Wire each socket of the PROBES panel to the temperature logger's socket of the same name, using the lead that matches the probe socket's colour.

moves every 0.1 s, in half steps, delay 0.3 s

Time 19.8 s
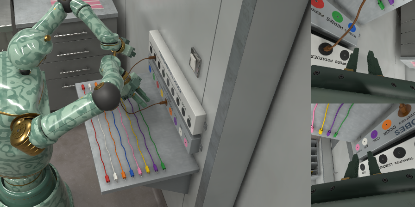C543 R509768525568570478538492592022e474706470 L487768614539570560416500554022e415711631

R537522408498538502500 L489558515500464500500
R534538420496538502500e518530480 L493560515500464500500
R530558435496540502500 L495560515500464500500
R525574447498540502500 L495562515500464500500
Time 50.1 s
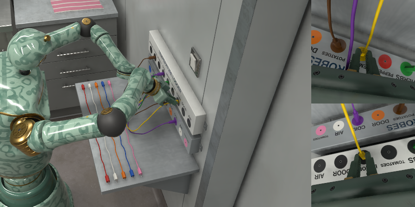C543 R537768532568570522469500595023e480716451 L523796576571569512471514595023e436736620

R483484496500504500500 L482484496500494500500
R471472489500510500500 L467466493500490500500
R458466478500522500500 L446446487500480500500
R453470468500534500500 L432434485502468500500
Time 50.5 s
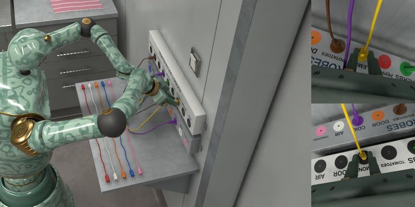C543 R536768532568569522469500595022e480716451 L522797576572569512471514595022e436736620

R454484458500540500500 L428428485502460502500
R459498448500540500500 L426430487502458504500
R462512439500540500500 L428440499502460504500
R466522435498540500500 L429452513502460504500
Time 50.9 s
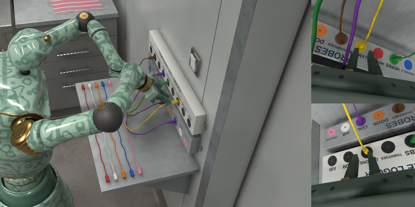C543 R529762528571569512483500599022e476709451 L512787574569569522458513590022e435727619

R467528433498540500500e498496496 L433466531502458504500
R469532431500540502500 L438478546502458504500
R471536430500542502500 L442492562502458504500
R471538432500542500500 L443506576502458504500e478494526
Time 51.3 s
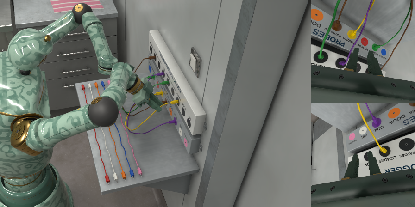C543 R521764516572569492512500599022e473704452 L497775575558569542434510574022e433713612

R472542438498540500500 L446514586502458504500e479504532
R474546442498540500500 L446520586503460506500
R475550446500540500500 L449526577502460504500
R475554450500540500500 L451534571502458504500
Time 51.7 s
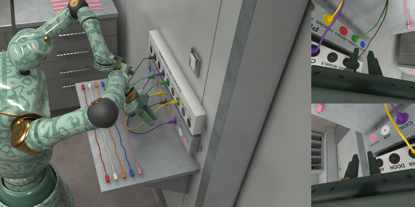C543 R515771502566569472540499592022e474705450 L485772587542569558415508552022e429709614

R477560454500540502500 L452546561500458504500
R480564458500540502500 L453556553500460504500
R480568464500540500500 L456566542500460504500
R481570468500538500500 L457574534500460504500
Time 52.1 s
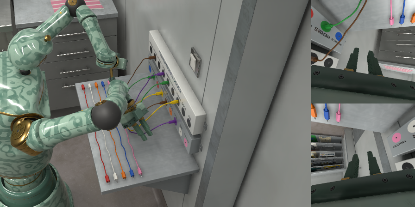C543 R509781490555569454564499576022e476709452 L475778604521569569403505525022e426711621

R483574470500538500500 L460584526500460504500
R485572473500538500500 L462586520500462504500e519572512
R488560479500530500500e517556504 L469572513500470504500
R489542487500520500500e512544497 L477552510498478502500
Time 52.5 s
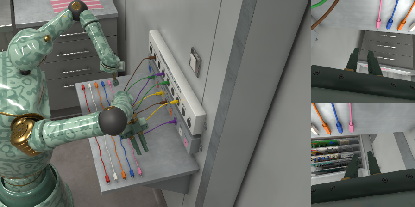C543 R505796482539570440584500555022e481718454 L466791613499570572400502496022e427719624

R493520493500510500500e506524495 L488526503498488500500
R498506498e502508498 L494508501500496500500
Re500500498
hold
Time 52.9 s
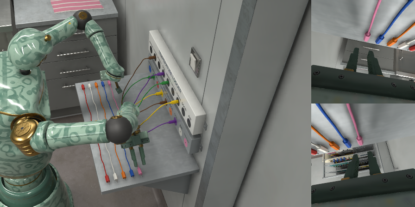C543 R503808478525569432594500535022e484729455 L459807617480569569404500473022e430732626

hold
hold
R500510500500502500500 L500510498
R500522502500504500500 L502522498
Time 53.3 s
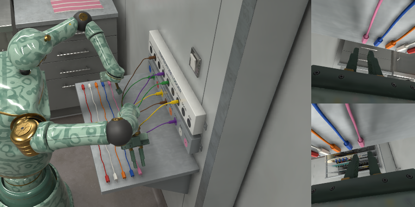C543 R502809477524569432594500533022e485730455 L459808617479569569404500471022e430732626

R500530502500504500500 L502530498
R500528502 L502532500
R500526500502502500500 L498528500
R500520500 L498520500
L498510498
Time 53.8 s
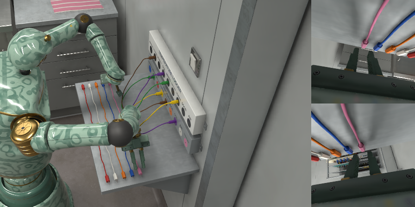C543 R503813478522569431595500531022e485734456 L459812617479569569404500471022e432735626

R498502500
hold
R498500498500500500478 L498500500498498498478
hold
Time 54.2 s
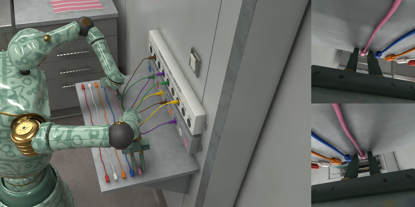C543 R503818478522570432595500530022e486737456 L459816617479569569404500471022e433739625

L500500500500500500500
hold
R500496502500498500500 L500496500
R502480502500496500500 L502480498500504498500
